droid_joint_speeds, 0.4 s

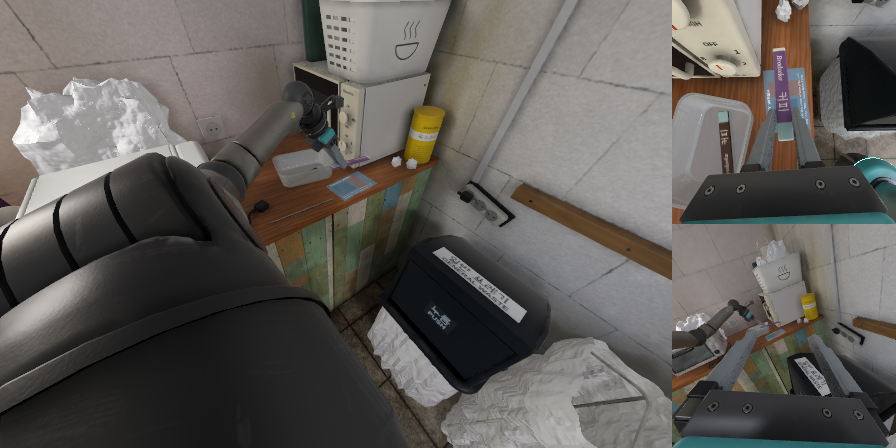R joints 14 49 -4 122 -65 50 -22, 395 -87 1096, 36 93 -7, 84 -35 -40, 80. L joints 13 60 16 76 -116 80 -18, 428 548 917, 51 -2 -86, 4 -100 5, 22. Torso joints 231. Camera 57 65 1281, 41 56 -72, 81 -59 0

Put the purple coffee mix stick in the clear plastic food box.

[0.00, 0.00, 0.00, 0.00, 0.00, 0.00, 0.00, 0.00, -0.41, 0.21, 0.51, -0.35, 0.13, -0.01, -0.42, 0.77, -0.001]
